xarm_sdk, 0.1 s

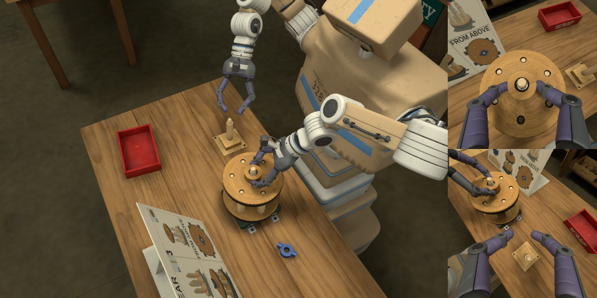R 385 -100 235, 43 48 -77, 75 -67 0, 29, tips 0 -23 146, 0 23 146. L 418 91 178, 55 -27 -79, -44 -90 0, 41, tips 0 29 145, 0 -29 146. Base. Camera 719 543 1044, -25 -53 -81, -89 45 -2
right.set_servo_cartesian([384.9, -100.0, 235.4, 179.9, -40.0, 48.2])
right.set_gripper_position(196)
right.move_thumb(0.0, -23.1, 146.2)
right.move_index(0.0, 22.6, 146.5)
left.set_servo_cartesian([418.5, 90.9, 178.3, 179.8, -37.8, -26.0])
left.set_gripper_position(278)
left.move_thumb(0.0, 28.7, 145.4)
left.move_index(0.0, -29.2, 145.9)
base.move(0.0, 0.0, 0.0)

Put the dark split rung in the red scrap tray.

right.set_servo_cartesian([384.8, -100.0, 235.3, 180.0, -39.9, 48.2])
right.set_gripper_position(194)
right.move_thumb(0.0, -23.1, 146.3)
right.move_index(0.0, 22.7, 146.4)
left.set_servo_cartesian([418.3, 90.8, 181.5, 179.7, -37.8, -26.0])
left.set_gripper_position(181)
left.move_thumb(0.0, 0.0, 134.4)
left.move_index(0.0, 10.1, 128.9)
